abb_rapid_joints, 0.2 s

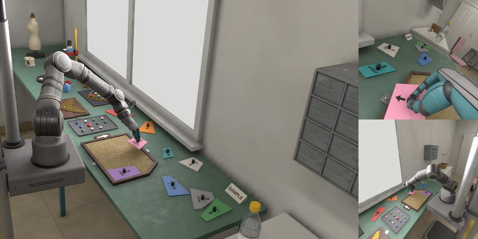R joints -75 48 -52 107 -7 45 130, 466 108 836, 29 0 -96, 6 -100 2, 3, tips 13 28 104, 13 49 105, 5 38 53. Torso joints 511. Base. Camera -136 -1390 1739, 43 79 -44, 89 -44 9
MoveAbsJ [-75.3,48.0,-51.9,107.4,-7.0,45.4,129.7], vmax, fine, tool0;
g_MoveTo 3.0;
Set_thumb [12.7,27.6,104.4];
Set_index [13.3,48.7,105.1];
Set_middle [5.3,37.9,52.5];
Set_torso [510.5];
Set_base [0.0,0.0,0.0];

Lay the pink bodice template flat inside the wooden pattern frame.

MoveAbsJ [-76.7,54.2,-47.9,92.3,0.1,64.3,139.5], vmax, fine, tool0;
g_MoveTo 0.4;
Set_thumb [13.7,38.5,101.3];
Set_index [15.0,38.0,101.3];
Set_middle [5.3,37.9,52.4];
